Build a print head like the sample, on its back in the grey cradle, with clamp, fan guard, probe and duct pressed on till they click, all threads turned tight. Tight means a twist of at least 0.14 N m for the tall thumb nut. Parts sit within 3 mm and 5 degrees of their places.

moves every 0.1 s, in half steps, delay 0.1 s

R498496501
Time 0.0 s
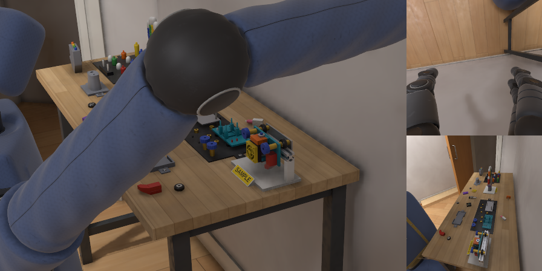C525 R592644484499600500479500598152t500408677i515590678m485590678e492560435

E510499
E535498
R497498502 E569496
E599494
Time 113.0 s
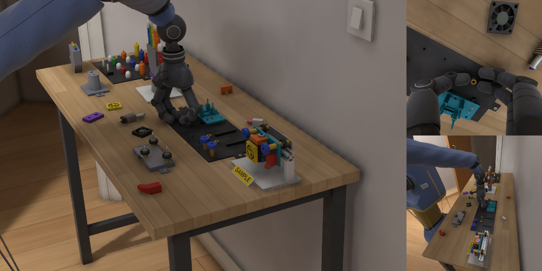C525 R473687677500600500424500565014t500481659i515517660m485517660e450561576

Rt500505500i500496500m500496500
hold
Rt500505500i500495500m500495500
Rt500504500i500495500m500495500
Rt500501500i500495500m500499500
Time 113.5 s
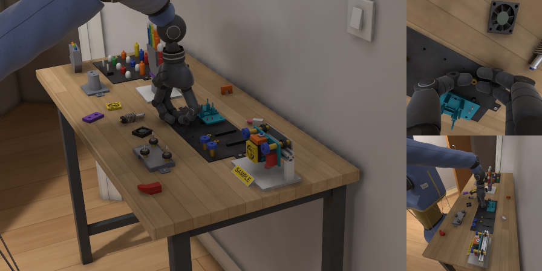C525 R473687677500600500424500565005t500486659i515514660m485514660e450561576

Rt500498500i500495500m500501500
Rt500500499i500501500m500499499
Rt500502499i500501500m500498499
hold
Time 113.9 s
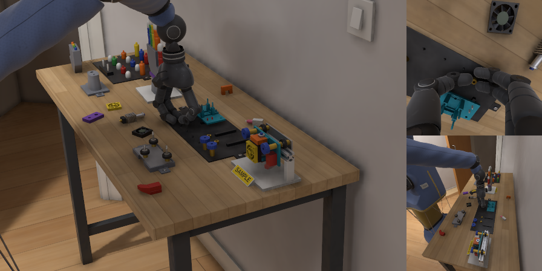C525 R473687677500600500424500565003t500485659i515509660m485513660e450561576

hold
R498496502
R498494502
R498492500m500497499
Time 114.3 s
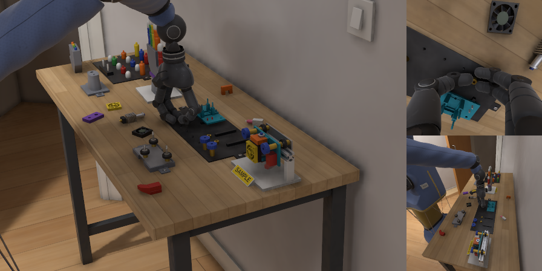C525 R473687677500600500424500565002t500486659i515510660m485513660e449561576

R498492500
R498492502
R498492502
hold
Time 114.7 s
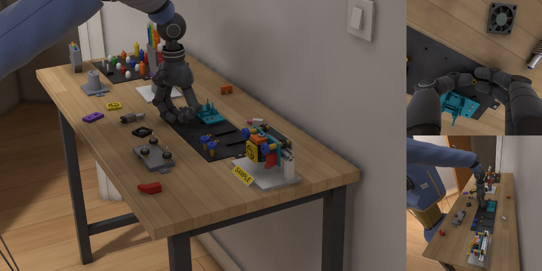C525 R473686677500600500424500565002t500486659i515510660m485513660e449560576

hold
hold
R496482500
R496464498
R492448490
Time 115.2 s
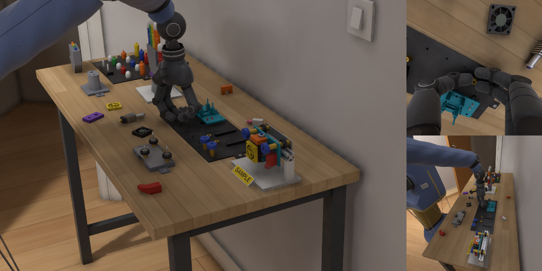C525 R472683677500600500424500565002t500486659i515510660m485513660e448558575

R489442477e479470471
R480446453e474470449
R471456429e473478425
R464476414e476490413
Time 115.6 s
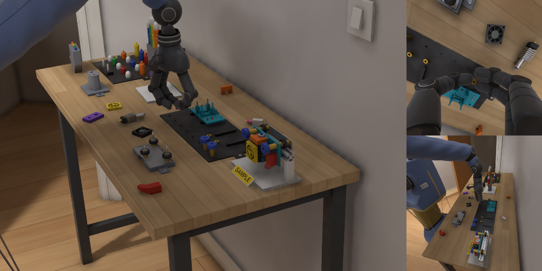C525 R470673671501600500424501565002t500486659i515510660m485513660e444553568

R462490408e478498409
R462498410e478504409
R464498412e478506413
R468498422e478506423
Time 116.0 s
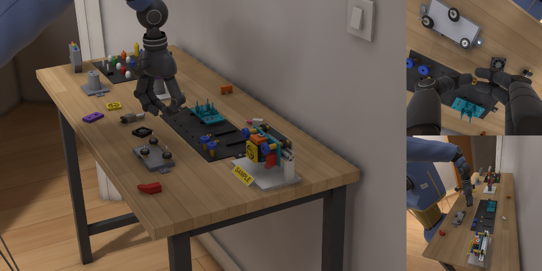C525 R462670649501600500424500565002t500486659i515510660m485513660e436552543

R473502437e483508437
R482510459498500502500e492512462
R489514477
R494510492
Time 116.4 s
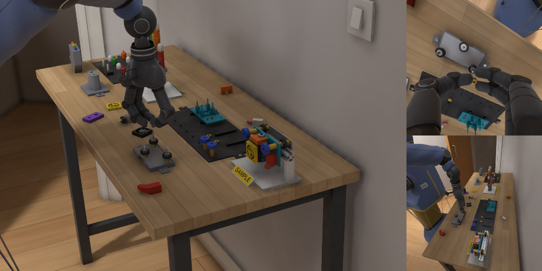C525 R457672636501600500424500565002t500486659i515510660m485513660e434553533

R498504498
R498500502
hold
hold
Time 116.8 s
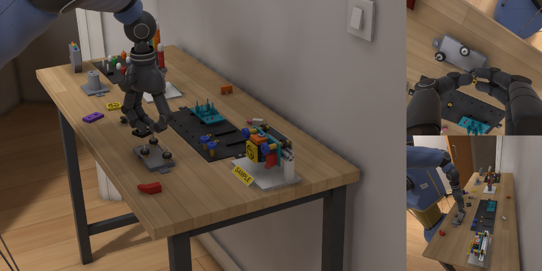C525 R457673636500600500424500565002t500486659i515510660m485513660e434554533

hold
R498500500
R498502498
R498502498
R498504500
R498504502
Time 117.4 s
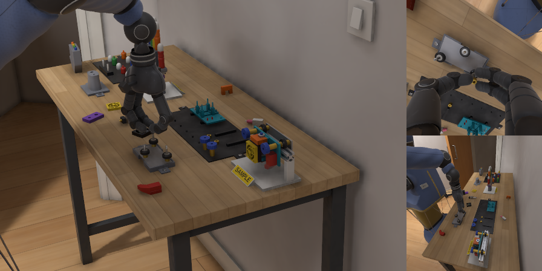C525 R457674635500600500424500565002t500486659i515510660m485513660e434554533

R498506502
R498506502
R498508502
R498510500
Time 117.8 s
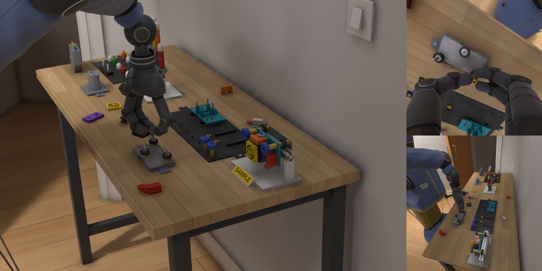C525 R457675635500600500424500565002t500486659i515510660m485513660e435555533

R498514500
R498516500
R498516502
R498508502
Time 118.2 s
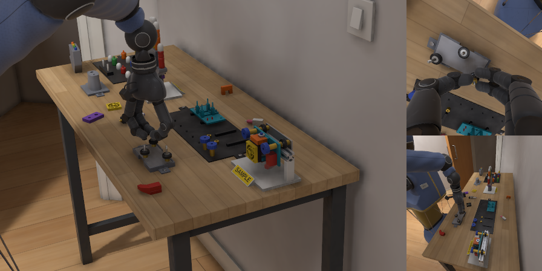C525 R457679635500600500424500565002t500487658i515510660m485513660e437558534

hold
hold
Rm500498499
Rt500501500m500499500
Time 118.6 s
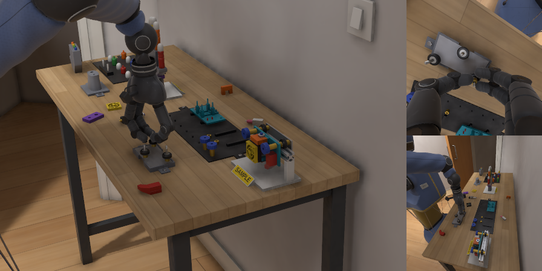C525 R457680635500600500424500565002t500487658i515510660m485513660e437558534

Rt500499500i500501500m500501500
Rt500497500i500503500m500502500
Rt500496500i500504500m500504500
Rt500496500i500505500m500504500
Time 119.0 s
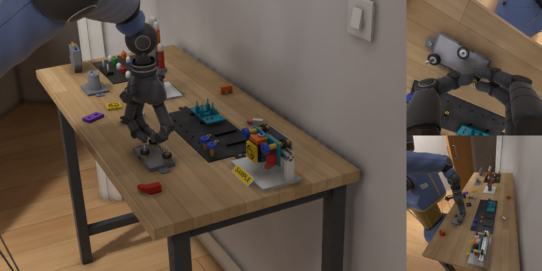C525 R457680635500600500424500565004t500486659i515511660m485514660e437558534

Ri500505500
Rm500501500
Rt500499500
hold
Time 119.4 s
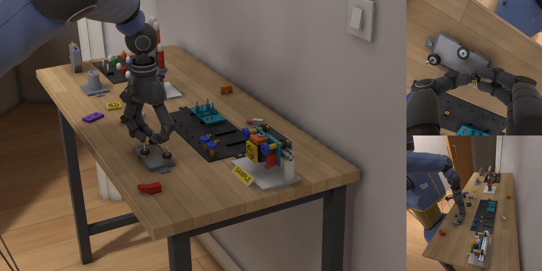C525 R457680635500600500424500565012t500482658i515516660m485518660e437558534

R498494502
R498480502e492490496
R500466502e486484495
R516464509e492486504
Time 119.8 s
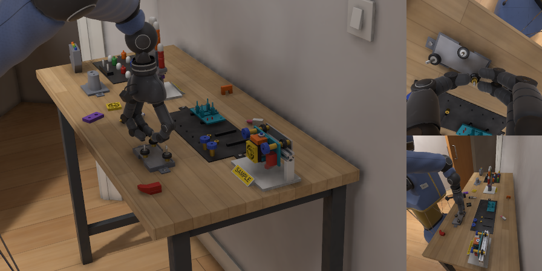C525 R457679635500600500424500565013t500481658i515517660m485518660e436557534

R537472518500502500500e501494516
R563484527500504500500e515500531
R579492534500506500500e524508543
R584496536500506500500e526510549
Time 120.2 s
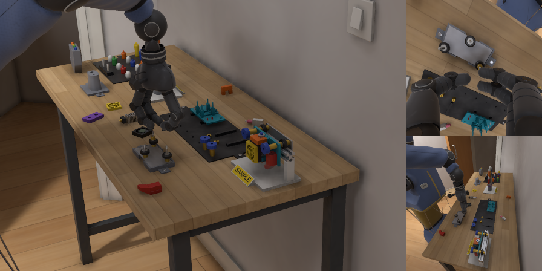C525 R465673639500600500425500566013t500481658i515517660m485518660e436554537

R584498536500506498500e526510553
R583498534500506496500e526512551
R577504534500506498500e526516551
R559516527500504498500
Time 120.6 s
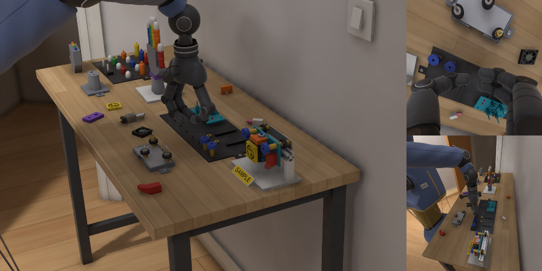C525 R484673646499600500428500569013t500481659i515517660m485518660e442556549

R541528518
R524530509500502496500
R508524504
R500514504
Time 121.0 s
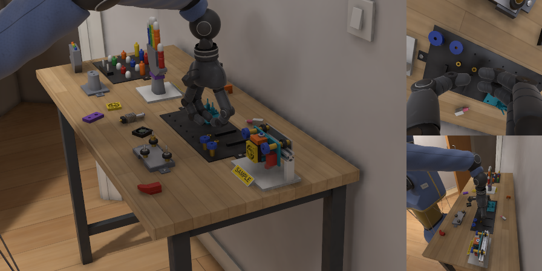C525 R494679650499600500429500571013t500481659i515517660m485518660e446560556

R498504502
hold
R498498502
hold
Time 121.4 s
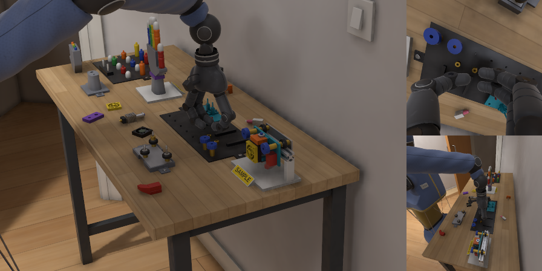C525 R495681651500600500430500571013t500481659i515517660m485518660e447561556

hold
R498510502
R496524504
R496526502
R498518502
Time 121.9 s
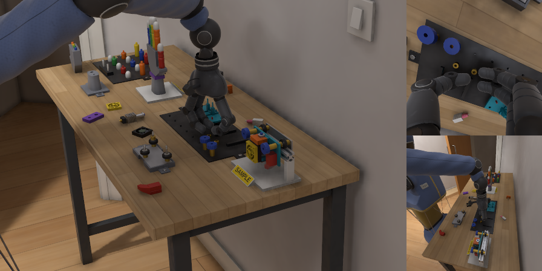C525 R494685651500600500430500571013t500481659i515517660m485518660e449564556

R498508502
R498502502
hold
hold
Rt500505500i500496500m500495500
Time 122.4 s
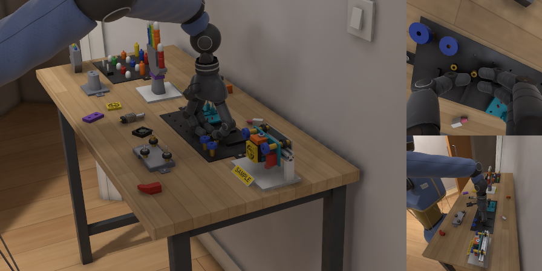C525 R495687651500600500430500571013t500481659i515517660m485518660e449565556

R496498500i500495500
Rt500500499m500495500
Rt500498500i500495501m500494500
Ri500495500m500495500
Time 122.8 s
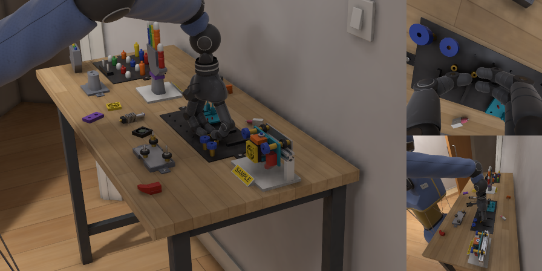C525 R494687651500600500430500571006t500483658i515512660m485512660e449565556

Ri500495500m500495499
Rt500502499i500500499m500499499
Rt500503499
Rt500504499i500499499m500500499
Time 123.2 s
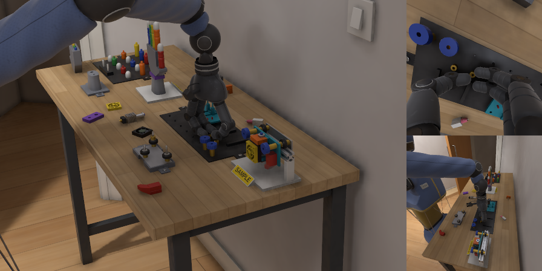C525 R494687651500600500430500571003t500483659i515510660m485508660e449565556

hold
Rm500499500
Ri500497499
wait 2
Rt500501499i500499499
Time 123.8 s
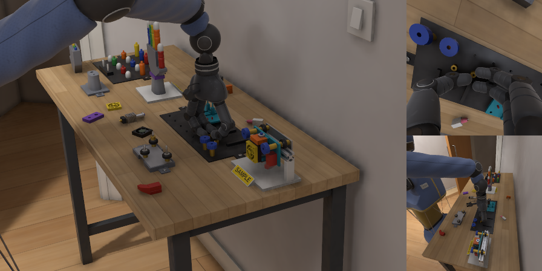C525 R494687651500600500430500571002t500484659i515511660m485507659e449565556

Rt500500499i500500499
Rt500498500i500502500m500502500
Rt500497500i500503500m500504500
Rt500496500i500504500m500505500
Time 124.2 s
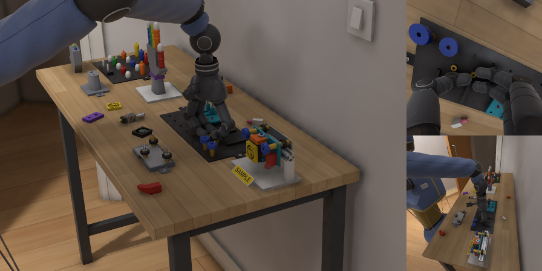C525 R494687651500600500430500571004t500483658i515512660m485508659e449565556

Rt500496500i500504500m500505500
Rt500499500i500504500m500506500
Rt500501500
Rm500504501
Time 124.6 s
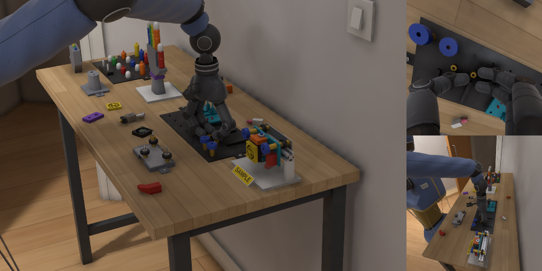C525 R494687651500600500430500571013t500479658i515516660m485515659e449565556

hold
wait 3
R500498502
Re502498506
hold
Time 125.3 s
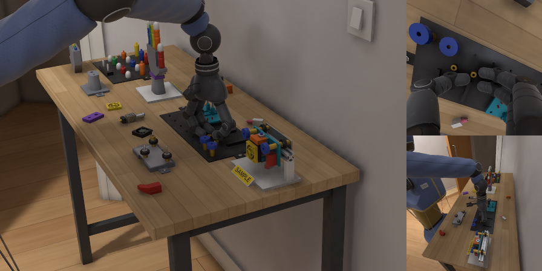C525 R495687651500600500430500571014t500480658i515517660m485517660e449565556

hold
hold
R498496502t500505500i500496500m500496500
Rt500506500i500495500m500495500
Ri500495500m500495500
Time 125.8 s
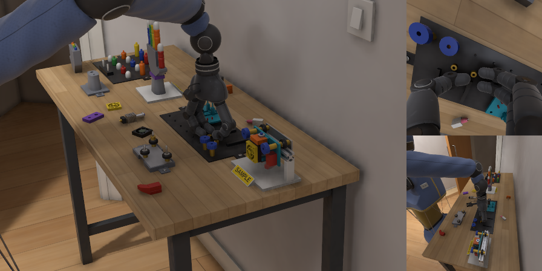C525 R495687651500600500430500571012t500482658i515517660m485517660e449564557

R496498502t500499500i500495500m500495500
Ri500495500m500495500
Ri500499500m500495500
Rt500503499m500500499
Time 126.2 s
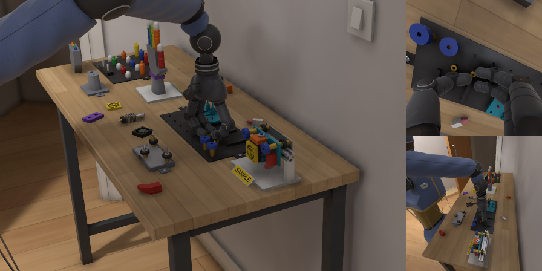C525 R494687651500600500430500571005t500483659i515510660m485510660e449564557

Ri500501499
Rt500504499i500499499m500500499
Ri500498499
Rm500499500
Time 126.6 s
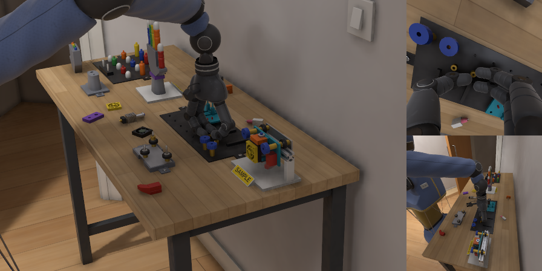C525 R494687651500600500430500571003t500484659i515511660m485509659e449564557

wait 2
R498496502
R498494502
R498492502
R498490502
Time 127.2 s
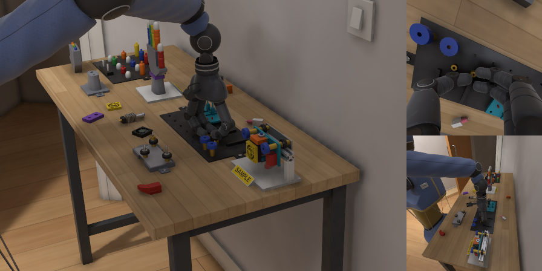C525 R494687651500600500430500571003t500484659i515511660m485509659e449564556

R498490502
R498492502
Ri500497499
hold
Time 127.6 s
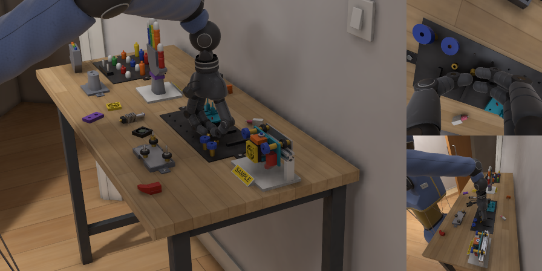C525 R494685651500600500430500571001t500486658i515510660m485509659e449563557

hold
R498500500t500502499i500499500
Rm500499500
R498502500
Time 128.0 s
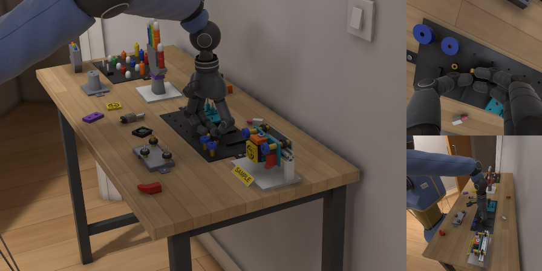C525 R494686651500600500430500571001t500486659i515510660m485509659e449563556

R498502502
R498502502
R498502502
hold
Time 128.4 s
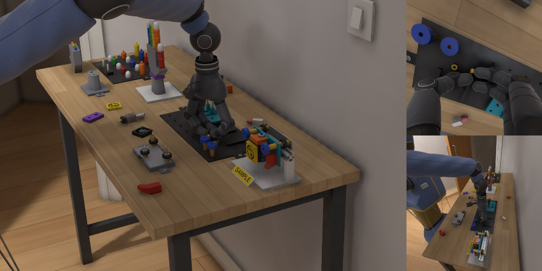C525 R494686651500600500430500571000t500486658i515510660m485508659e449564556

hold
hold
Rt500500499i500501500m500502501
Rt500497500i500505500m500507501
Rt500495501i500507501m500509501
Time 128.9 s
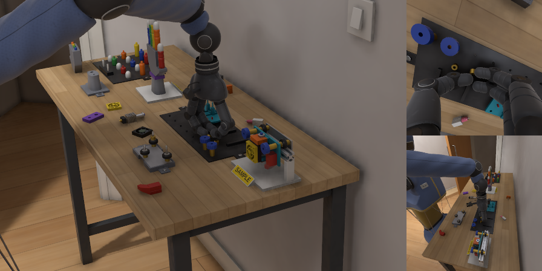C525 R494686651500600500430500571000t500486658i515510660m485508659e449564557

Ri500507500
Rt500496501i500504500m500504500
Rt500499500
hold
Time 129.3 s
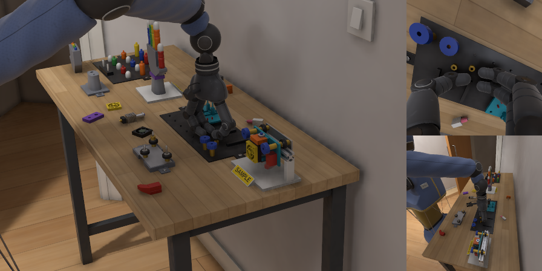C525 R494687651500600500430500571014t500481658i515517660m485517660e449564557

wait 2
R498498502t500506500i500495500m500495500
R498500502
Ri500495500m500495500
Rt500498500i500495500m500495500
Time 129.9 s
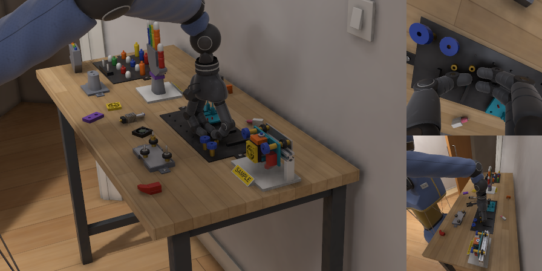C525 R495687651500600500430500571005t500485659i515513660m485513660e449564556

Ri500495500m500495500
Rt500498500i500495500m500495500
Rt500502499i500500499m500500499
Rm500501499
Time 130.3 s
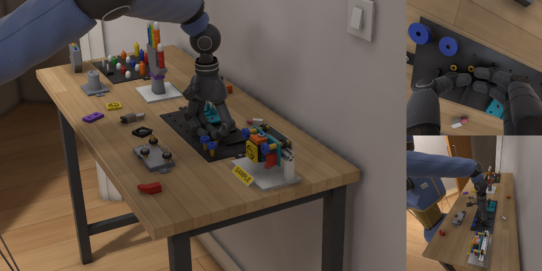C525 R494687651500600500430500571002t500483658i515508660m485508660e449564557

Rt500504499i500500499m500500499
hold
Rt500501500i500501500m500501500
Rt500498500i500506501m500506501
Rt500496501i500508501m500509501
Ri500507501
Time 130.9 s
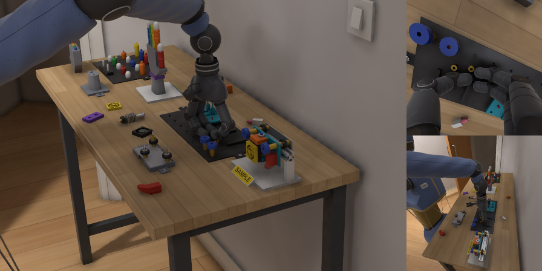C525 R494687651500600500430500571005t500484658i515512660m485512660e449564557

hold
Rt500498500
hold
Rt500499500
Rt500501500
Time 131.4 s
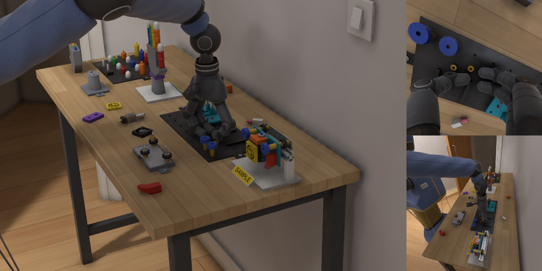C525 R494687651500600500430500571013t500481659i515517660m485517660e449564557

Ri500501500
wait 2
Rt500505500i500495500m500495500
hold
Rt500499500i500495500m500495500
Rt500498500i500495500m500495500
Ri500495500m500495500
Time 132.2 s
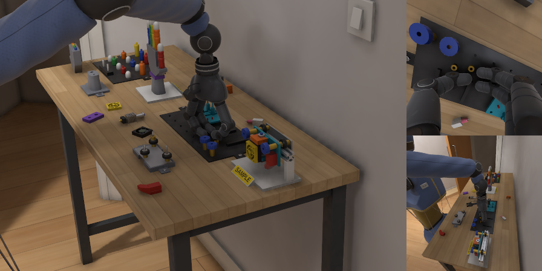C525 R495687651500600500430500571007t500483659i515513660m485512660e449564557

Ri500495500m500495500
Rt500502499i500500499m500500499
Rm500501499
Rt500504499i500500499m500499499
Ri500499500
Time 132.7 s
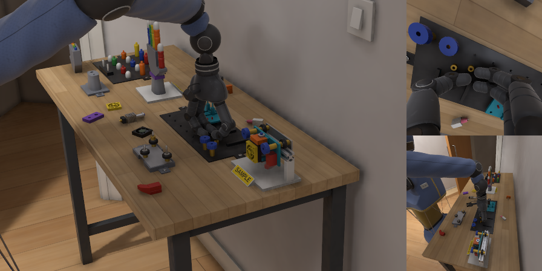C525 R495687651500600500430500571003t500483658i515509659m485509659e449564557

Rm500499500
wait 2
Ri500501500m500501500
Rt500499500i500504501m500505501
Rt500497500i500508501m500509501
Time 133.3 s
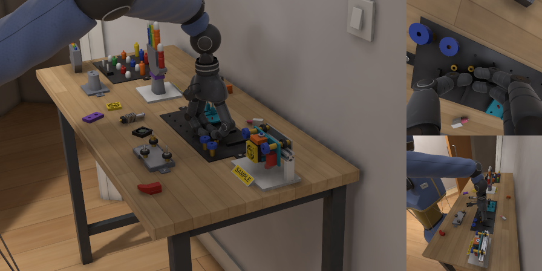C525 R495687651500600500430500571001t500484658i515509659m485508659e449564556

Ri500508500m500509500
Rt500497500m500506500
Ri500503500
hold
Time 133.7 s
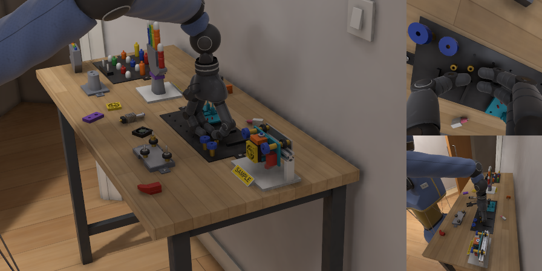C525 R494687651500600500430500571014t500481658i515517660m485518660e449564557

hold
Rt500501500
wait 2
R488496491
R483498485
R486498489
hold
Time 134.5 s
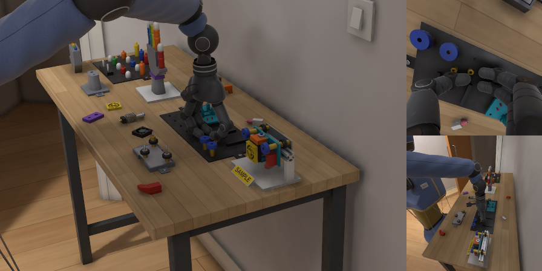C525 R493687649500600500430500571013t500481658i515518660m485518660e449564554

hold
hold
R496496498t500504500i500496500m500496500
R494496496t500505500m500495500
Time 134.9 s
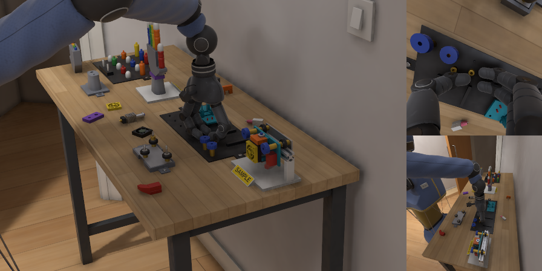C525 R492687649500600500430500571013t500481658i515517660m485518660e449564554

Ri500495500m500495500
R496498502t500503500i500495500m500495500
Rt500503500i500495500m500495500
Rt500498500i500501500m500495500
